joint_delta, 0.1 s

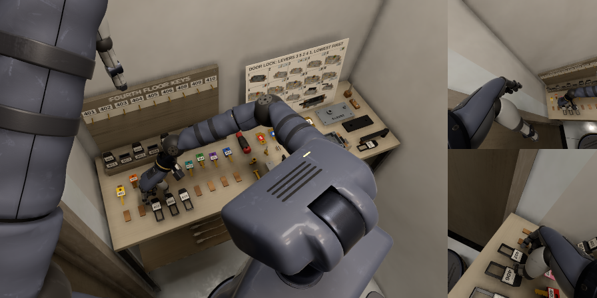R joints 71 26 -101 78 107 -37 -24, 518 -2 54, -24 11 -97, 41 91 0, 22, tips 15 21 124, 15 73 126, 6 43 74, -10 40 66, -21 39 59. L joints 155 12 -91 59 112 -108 50, 412 48 762, 0 0 -100, -100 0 0, 96, tips 15 12 123, 21 -106 124, 4 -106 125, -13 -107 122, -28 -104 102. Torso joints 815. Base. Camera 53 176 1061, 37 -40 -84, -73 -69 1

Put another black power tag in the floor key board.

R474470509446501502475499t500500500i500500500m500500500r500500500l500500500 L499501500500500500499500 B500500500
